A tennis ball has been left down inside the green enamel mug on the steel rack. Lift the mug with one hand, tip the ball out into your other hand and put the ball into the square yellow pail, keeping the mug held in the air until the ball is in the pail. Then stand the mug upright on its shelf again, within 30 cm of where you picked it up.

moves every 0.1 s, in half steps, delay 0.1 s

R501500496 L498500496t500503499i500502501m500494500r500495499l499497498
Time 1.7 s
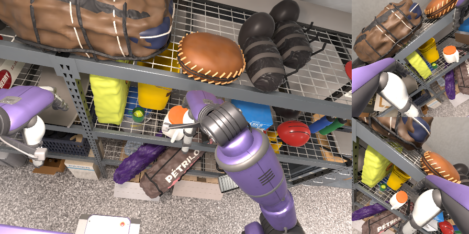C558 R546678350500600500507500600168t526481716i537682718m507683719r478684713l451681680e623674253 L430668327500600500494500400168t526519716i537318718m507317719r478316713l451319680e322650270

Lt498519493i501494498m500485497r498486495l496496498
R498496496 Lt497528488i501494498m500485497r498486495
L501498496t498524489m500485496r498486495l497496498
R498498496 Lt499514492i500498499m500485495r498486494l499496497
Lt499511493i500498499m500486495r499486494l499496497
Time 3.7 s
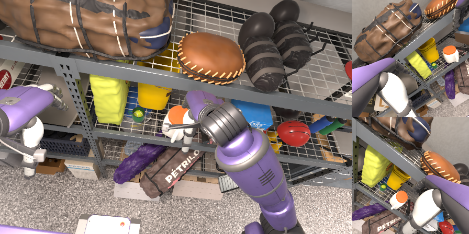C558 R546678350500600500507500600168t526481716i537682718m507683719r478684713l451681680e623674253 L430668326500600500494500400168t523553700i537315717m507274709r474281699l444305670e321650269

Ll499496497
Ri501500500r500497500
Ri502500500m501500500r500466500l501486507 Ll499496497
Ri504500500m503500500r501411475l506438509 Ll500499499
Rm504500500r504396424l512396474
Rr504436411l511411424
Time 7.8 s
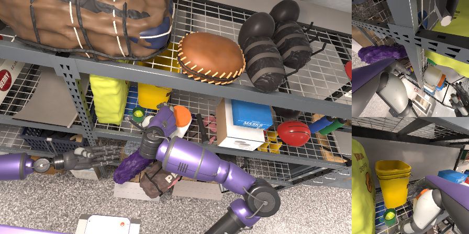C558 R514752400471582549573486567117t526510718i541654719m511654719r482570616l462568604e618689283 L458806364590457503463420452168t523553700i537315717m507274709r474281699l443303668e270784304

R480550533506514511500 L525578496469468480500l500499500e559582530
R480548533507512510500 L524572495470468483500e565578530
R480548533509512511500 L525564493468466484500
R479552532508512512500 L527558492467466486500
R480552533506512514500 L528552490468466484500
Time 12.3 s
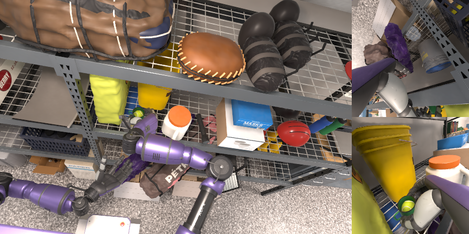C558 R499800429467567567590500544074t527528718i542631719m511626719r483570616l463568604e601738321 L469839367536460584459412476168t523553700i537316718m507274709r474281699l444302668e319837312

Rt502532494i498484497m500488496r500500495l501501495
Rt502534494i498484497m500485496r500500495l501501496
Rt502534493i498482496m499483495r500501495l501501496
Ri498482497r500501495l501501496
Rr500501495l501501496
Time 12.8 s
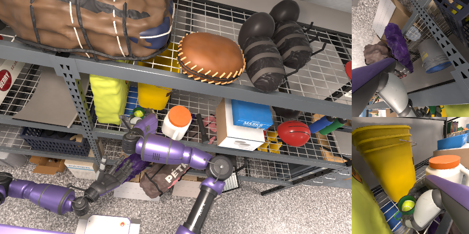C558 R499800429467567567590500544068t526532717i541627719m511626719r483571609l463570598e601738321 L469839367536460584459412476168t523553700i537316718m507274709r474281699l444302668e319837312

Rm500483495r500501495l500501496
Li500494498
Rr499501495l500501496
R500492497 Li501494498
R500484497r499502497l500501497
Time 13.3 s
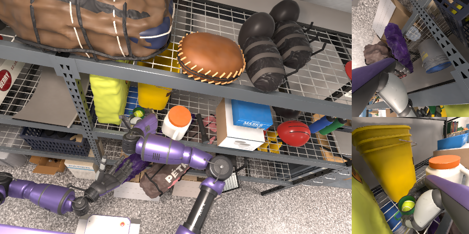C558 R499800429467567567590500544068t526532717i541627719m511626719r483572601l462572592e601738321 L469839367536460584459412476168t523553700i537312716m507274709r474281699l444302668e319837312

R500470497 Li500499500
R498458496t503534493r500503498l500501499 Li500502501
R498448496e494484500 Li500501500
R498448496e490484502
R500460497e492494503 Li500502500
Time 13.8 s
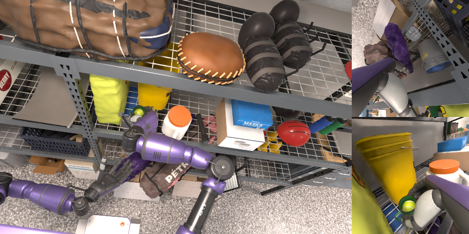C558 R499793429467567567590500544066t526533717i541625719m511626719r483575598l461573589e601734320 L469839367536460584459412476168t523553700i538311716m507274709r474281699l444302668e319837312

R500482497e492506506 Li499507502
Re495510506 Li499509503
Li499509502
R498496496
Li500504501
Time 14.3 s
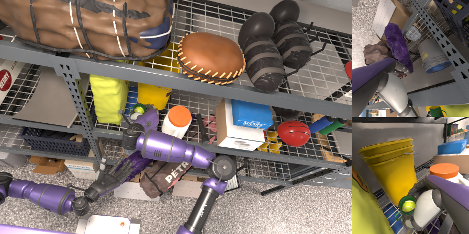C558 R499788429467567566590500544066t526533717i541625719m511626719r483575598l461574589e601732320 L469839367536460584459412476168t523553700i537321718m507274709r474281699l444302668e319837312

Li500506501
Li500505501
Li500503500
R500496494 Li500503500
Li500503500
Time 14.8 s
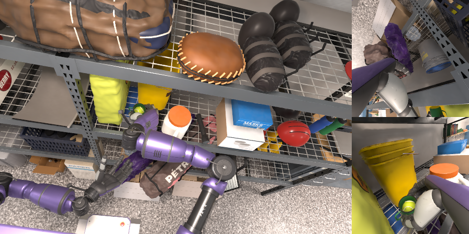C558 R499788429467567567590500544066t526533717i541625719m511626719r483575598l461574589e601732320 L469839367536460584459412476168t523553700i537329719m507274709r474281699l444302668e319837312

Li500503500
R500496494500498500500
R505494480501490499500
R510492460504482496500
R513490444505472491500e559506462
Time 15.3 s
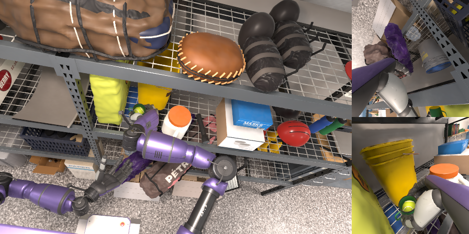C558 R499788428466567566588499547066t526533717i541625719m511626719r483575598l461574589e603732318 L469839367536460584459412476168t523553700i537333719m507274709r474281699l444302668e319837312

R512490440508468488500e566504455
R506490440508466488500e566508452
R500494441505466488500e562516454
R498492443505466488500t504533493e556514454
R496494445505466488500e555514453
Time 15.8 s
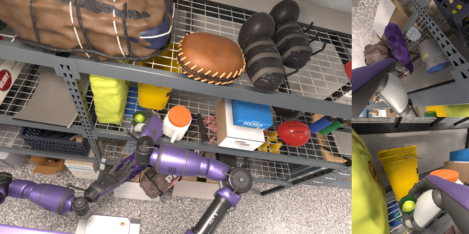C558 R500786413455567559571486569066t526533717i541625719m511626719r483575598l461574589e621732305 L469839367537460584459412476168t523553700i537333719m507274709r474281699l444302668e319837312

R494494448508466488500e548514454 L500498497
R492496449508466488500
R491498451508468488500
R490498452508468488500
R487500452509468487500e530510465
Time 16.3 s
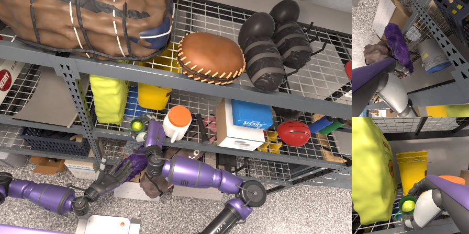C558 R498785399447569549544473586066t527533717i541625719m511625719r483575598l461574589e635734291 L469839367537460584459412476168t523553700i537333719m507274709r474281699l444302668e319837312

R487500455509468487500
R485504454509466487500
R486508457509468487500
R486510457509468487500
R483514457511468488500
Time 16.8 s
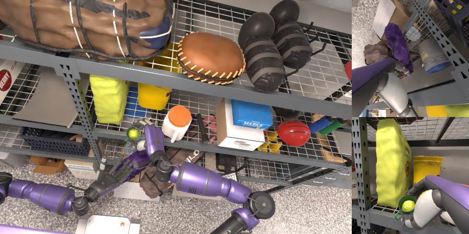C558 R494787387444573539512460591066t527533717i541625719m511625719r483575598l461574589e644735280 L469839367536460584459412476168t523553700i537333719m507274709r474281699l444302668e319837312

R483516460511470488500e508508488
R483524460512470487500e505508494
R481530461512470487500e503512500
R481538461515470487500e500518506
R481546461516472485500t501533493
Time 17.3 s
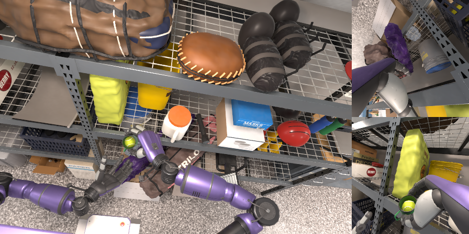C558 R489794376445577531479451585066t527533717i541625719m511625719r483575598l461574589e648737274 L469839367536460584459412476168t523553700i537333719m507274709r474281699l444302668e319837312

R481558461516474485500
R480568463516476485500
R480578465519476485500e491552527
R477586466522478485500e486562533
R476592467523480484500e486564536
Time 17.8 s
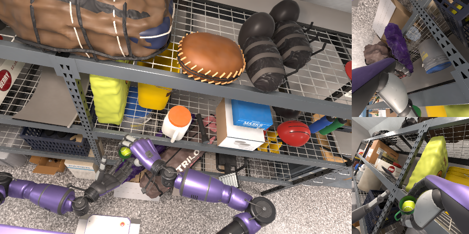C558 R484810367449580532452443567066t527533717i541625719m511625719r483575598l461574589e649745275 L469839367536460584459412476168t523553700i537333719m507274709r474281699l444302668e319837312

R475590468521484484500
R475580474518486487500
R478568477515488489500
R482554484512490490500
R485540486510494493500
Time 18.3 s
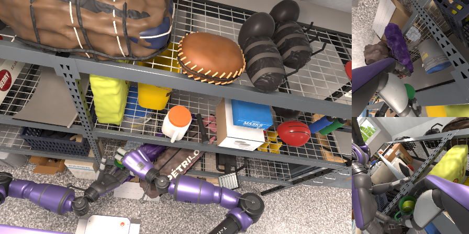C558 R478833360456580541435440546066t527533717i541625719m511625719r483575598l461574589e646761281 L469839367536460584459412476168t523553700i537333719m507274709r474281699l444302668e319837312

R488530489507496495500
R494516492503496497500
R498502496
hold
hold
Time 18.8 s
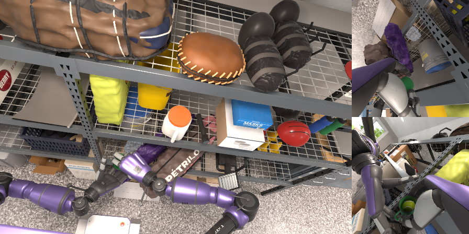C558 R476840359458579544430441540066t527533717i541625719m511625719r483575598l461574589e644766284 L469839367536460584459412476168t523553700i537333719m507274709r474281699l444302668e319837312

hold
hold
R501498499
R501500499e488498513
Re492498512
hold
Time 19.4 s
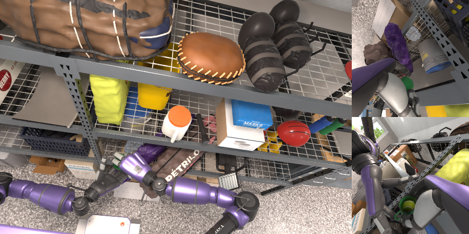C558 R476840359458579544430441540066t527533717i541625719m511625719r483575598l461574589e644765284 L469839367536460584459412476168t523553700i537333719m507274709r474281699l444302668e319837312

R500498497501500499500
hold
R498500493508500497500
R497508486522500496500
R496514480534500496500
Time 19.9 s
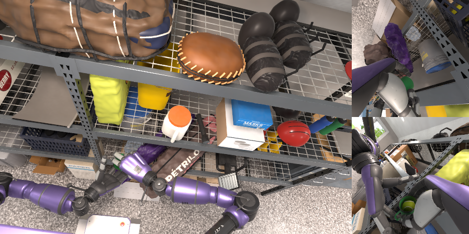C558 R476840359459579545430441539066t527533717i541625719m511625719r483575598l461574589e644765284 L469839367536460584459412476168t523553700i537333719m507274709r474281699l444302668e319837312

R498518479537500496500
R498518482532500497500e495566490
R497520483528500496500
R497516483528500496500
R497510483528498496500
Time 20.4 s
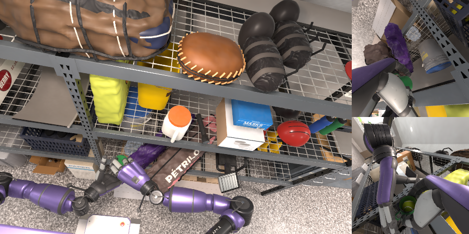C558 R476843356462564567427435521066t527533717i541625719m511625719r483575598l461574589e644782280 L469839367536460584459412476168t523553700i537333719m507274709r474281699l444302668e319837312

R497504483525498496500
R497500483525500496500
R497500483527500495500e490528502 L498498496504500498500
R495500482527498495500e490522505 L495498493507500495500
R495498485527498495500 L495498490510500493500
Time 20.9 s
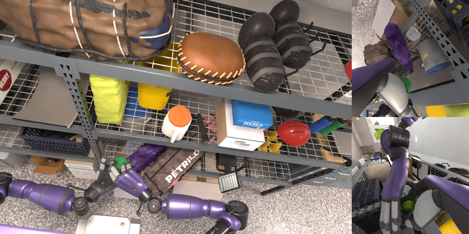C558 R476844353465546582424435504066t527533717i541625719m511625719r483575598l461574589e643793277 L469839367536459584459412475168t523553700i537333719m507274709r474281699l444302668e318838311

R495498485525500496500 L494498489511500491500
R497498486522500496500 L494500489510500493500
R498500487520500496500 L495500490507502495500
R500496500511500497500 L497498492506502497500
R502486515 L497498492507500495500
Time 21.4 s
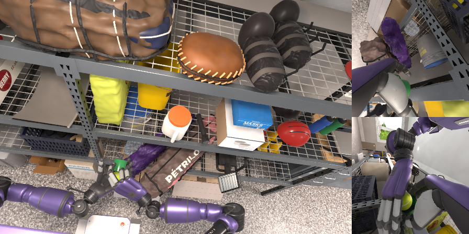C558 R475842350465527590422439488066t527533717i541625719m511625719r483575598l461574589e641800275 L467838365533450580453418468168t523553700i537333719m507274709r474281699l444302668e316841307

R504472534e499470521 L495498490508500494500
R506462549e500462524 L494500492508500494500
R509448560t500533494m500484496e501458523 L494500492508500494500r500499499
R511432565e502452521 L495500490508502494500
R509418549e506450517 L495500490506502497500
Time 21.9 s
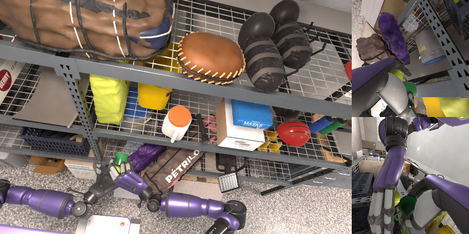C558 R476835361466526590421439488066t527533717i541625719m511625719r483575598l461574589e642794278 L466837363529442576448424462168t523553700i537332719m507274709r474281699l444302668e315844304

R504404525501500501500e505452513 Lr500501501
R520430505493500505500e517458491 L498498496500500500500m501501500
R555478499479500508500e532466456
R582520500467502513500e540478433
R589532501462504517500e540484428 Lm500499500r501500500
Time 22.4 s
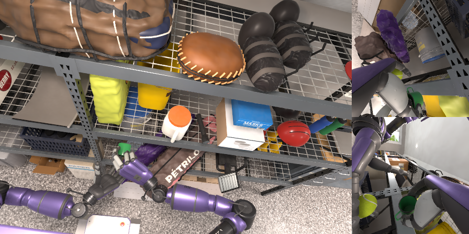C558 R482819369465533587422437493066t526533717i542625719m511626719r483575598l461574589e648780274 L465837362528439574446426460168t523553700i537332719m507275709r474281699l444302668e314844302

R581532498458506519500e531484436
R568528494457508517500 Lr501500499
R559526492457510517500
R553522492458514519500 L503498497500502503500r500500499
R548520492458514519500t502532493i498484496 L504496498500502506500r499500500
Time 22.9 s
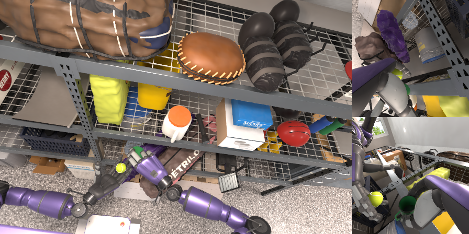C558 R502829367460559570434428523066t526533717i542625719m511626719r483575598l461574589e658774254 L465837362529440574446426461168t523553700i537332719m507274709r475281698l444302668e314844302

R539518490460514517500 L504494498502502507500m499501500
R536516490461516519500e501480499 L506494497503502508500
R532514489461516519500e502474504 L506496497503504508500r500500501
R531512490461516519500 L506494497503504508500
R525510491462516517500 L506492497505506510500
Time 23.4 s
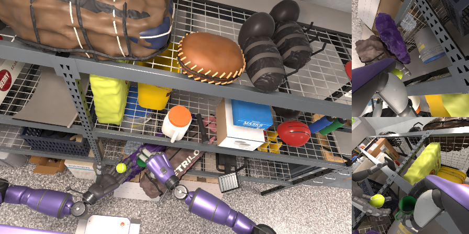C558 R513835364455574549453433558066t526533717i542625719m511625719r483575598l461574589e661769245 L467837362535441573450423461168t523553700i537332719m507275709r474280698l444302668e313842305

R522510491462516517500 L507492498503506511500
R521510492461518519500 L507492498502504510500r501501501
R521510492463518520500 L506494497503504508500
R518508492464518518500 L506494497505504507500r501502500
R518508492464518518500 L504496498503502506500
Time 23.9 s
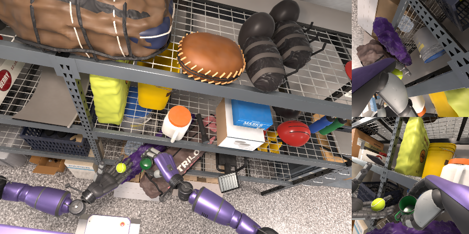C558 R519839361445579528476453585066t526533717i542625719m511625719r483575598l461574589e662764242 L469835362543442569456419461168t523553700i537333719m507275709r474281699l444302668e311837308

R517508494463518520500t503533493e494470530 L504496498502502504500r500500499
R515508495463518520500 L503496497502502504500r499498499
R515506495464518518500 Lr499497499
R511506494465518517500 Lr499498500
R510504495471516514500e493488531 Lr499500501
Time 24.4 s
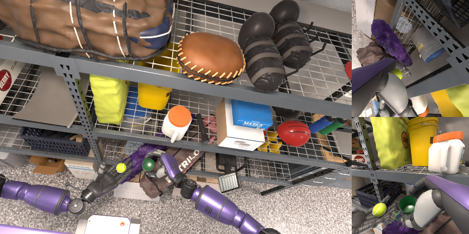C558 R522841359432573511499484599066t526533717i542625719m511625719r483575598l461574589e663758241 L470835362547443567459418460168t523553700i537332719m507275709r474280698l444302668e311835309

R508502497481510509500 Lr500502502
R503502497492504503500 Lr501504503
Lr502504502
Lr502503501
Lr502499498
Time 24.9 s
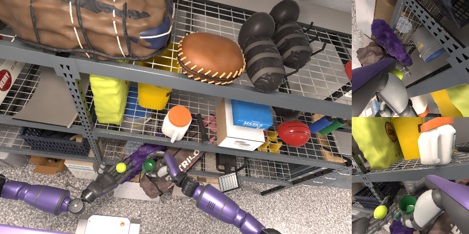C558 R523842358427568506508500600066t526533717i542625719m511626719r483575598l461574589e663757241 L470835362547443567459418460168t523553700i537333719m507275709r474282700l444302668e311835309

Lr502496496
Lr501494495
Lr499495497
Lm501499500r498499500
Lr497504504
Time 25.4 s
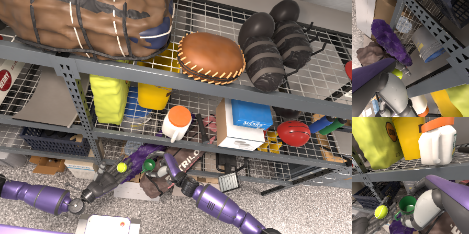C558 R523842358427568506508500600066t526533717i542625719m511626719r483575598l461574589e663757241 L470835362547443567459418460168t523553700i537332719m507274709r476277695l444302668e311835309

Lr499504504
Lr500506505
Lr501506504
Lr502505502
Lr503501499
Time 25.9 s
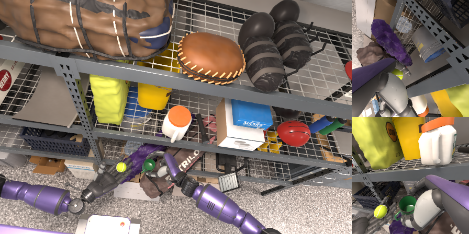C558 R523842358427568506508500600066t526533717i542625719m511626719r483575598l461574589e663757241 L470835362547443567459418460168t523553700i537333719m507273709r473283701l444302668e311835309

Lr503496496
Li499499500r502492494
Lr500491494
Lm499501500r498495498
Li500501500r498501502
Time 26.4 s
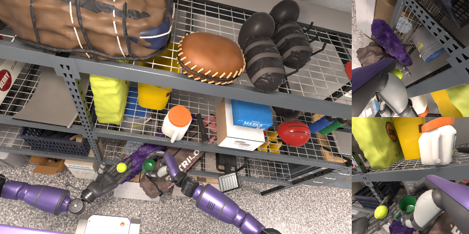C558 R523842358427568506508500600066t526533717i542625719m511626719r483575598l461574589e663757241 L470835362547443567459418460168t523553700i536332719m508273709r476277695l444302668e311835309

Rt504533493 Lr498506505
Lt512501500i501505500m500506502r498502502l501502502
Lt518488508i501500500m500515507r499497498l504504503
Lt516477512m499515506r500495497l500508506
Lt515482508i500515501m500498499r502506503l495512508
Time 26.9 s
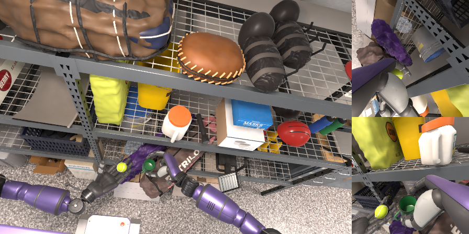C558 R523842358427568506508500600066t527533717i542625719m511625719r483575598l461574589e663757241 L470835362547443567459418460168t534550703i537335719m507282712r473277697l446305671e311835309

Lt516473509i502515502m500507502r501499499l496512508
Lt512468509i505513502r502512507l496512507
Lt509470507i505515500m501497499r503513507l496513506
Lt512468505i504515500m500513504r501514507l497513506
Lt511470503i501515500r497514507l497513505
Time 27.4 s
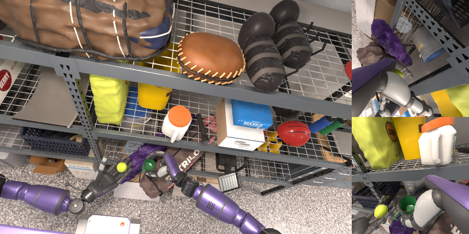C558 R523842358427568506508500600066t527533717i542625719m511625719r483575598l461574589e663757241 L470835362547443567459418460156t556504719i542353722m507291716r475287702l440328685e311835309

Lt511469501i500515499m499513505r492515506l498514505
Lt511465497i499514498m499503501r493515506l498514504
Lt508465496i498514498m500501500r495515505l499514504
Lt505472495i498514497m500502500r498515504l500514503
Lt504481495i498514497m500504501r500515504l502513502
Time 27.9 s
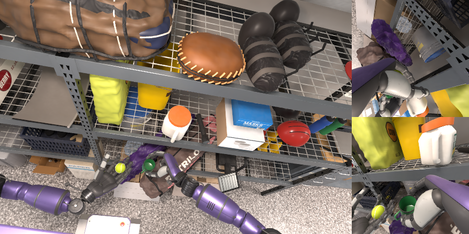C558 R523842358427568506508500600066t527533717i542625719m511625719r483575598l461574589e663757241 L470835362547443567459418460083t575451719i542379720m506305720r467310712l436351693e311835309

Lt505489496i498514496m500504501r501515503l504512502
L501494499t504491496i498514496r502515503l505512501
Rt502533493 L502480504497500500500t503492496i498513495r502515502l505512501
L502464510t503493496i498513495r502515502l505512500e502472527
L503446514497500500500t502493496i499513494r503515501l505512500e504462534
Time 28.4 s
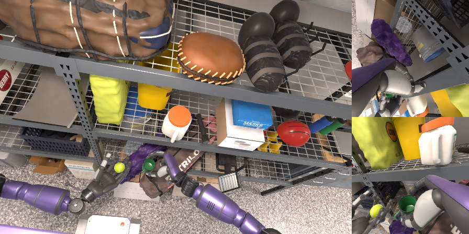C558 R523842358427568506508500600066t527533717i542625719m511625719r483575598l461574589e663757241 L470833363547443568459418460045t581427712i539402713m506309721r468335717l442372696e311834310

L505432518497500500500t502492496i499513494r503515500l505512499e506456538
L507416525497498500500t501492496i499512493r503514500l505512499
L510406528497498500500t501493496i498512493r503514499l505512498
L512402528497498500500t501494496i498512492r503514499l505512498
L512402528497498500500i498511492r502514498l504511497e519438547
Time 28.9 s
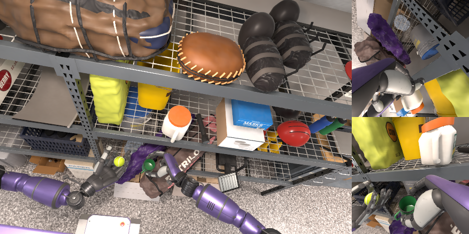C558 R523842358427568506508500600066t527533717i542625719m511625719r483575598l461574589e663757241 L471815369548446570460416463022t584415706i536424702m506309721r472359718l450393695e313824320

L514402526499498499500i499511491r502514498l504511497e520436546
L514404526499498499500t501500499i499510491r502514498l504511496e521438542
L518404525499498499500i499510491r502514497l505511496e521440539
L518404525499498499500i499509491r502514497l505511496e523438537
L519402526t501500500r502514496l504510495e523436534
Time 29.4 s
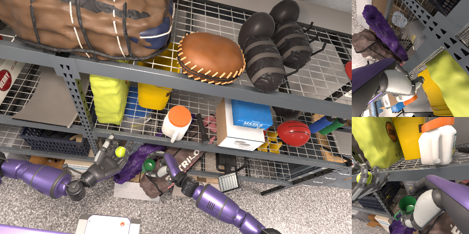C558 R523842358427568506508500600066t527533717i542625719m511625719r483575598l461574589e663757241 L475790377548450572461414466009t585411702i534443687m506309721r475379715l458412689e319807332

L519406526500498500500i500502497r502513496l504510495
L521404525500498500500r503513495l504510494
L522406523t501500500r503513495l504510494
L524406525500498500500r503513495l504510494
L524406525501496499500r503512494l503508494
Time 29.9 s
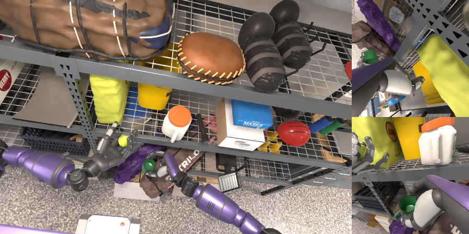C558 R523842358427568506508500600066t527533717i542625719m511625719r483575598l461574589e663757241 L480765384547451573463414466006t587411703i533449680m506309721r477398708l465429680e327788341

L525406526501496499500r502512494
Rt501533493 L525408526r502512494l501503497
L528408526500498500500r501512493l501502497
L528408526501498501500r501512493l501502497
L528410529503496500500r501511493l501502497
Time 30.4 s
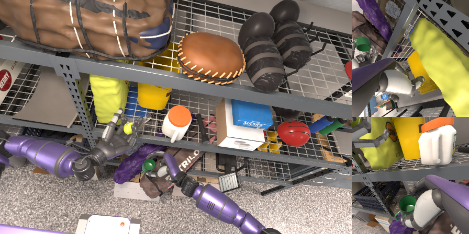C558 R523842358427568506508500600066t527533717i542625719m511625719r483575598l461574589e663757241 L487741393545451575464413466006t587411703i533449680m506309721r480413700l469438673e337770347

L527414530503496500500r502511492l501502497
L527422527503496500500r502511492l501502497
L524434525r502510492l500502497
L519450518503498500500r501510492l500501497
L510468512l500501497
